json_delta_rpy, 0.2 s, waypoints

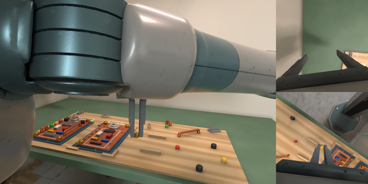R 403 -260 83, 0 0 -100, -28 96 0, 16. L 804 275 112, 0 0 -100, 8 -100 0, 128. Base. Camera -135 -332 328, 97 13 -20, 14 -99 3

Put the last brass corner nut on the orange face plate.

{"right": {"position": {"x": 0.0, "y": 46.5, "z": 0.1}, "rotation": {"roll": 0.0, "pitch": -0.4, "yaw": 28.0}, "grip": 0.00}, "left": {"position": {"x": 0.0, "y": 0.1, "z": 0.0}, "rotation": {"roll": -0.1, "pitch": 0.0, "yaw": 0.0}}}
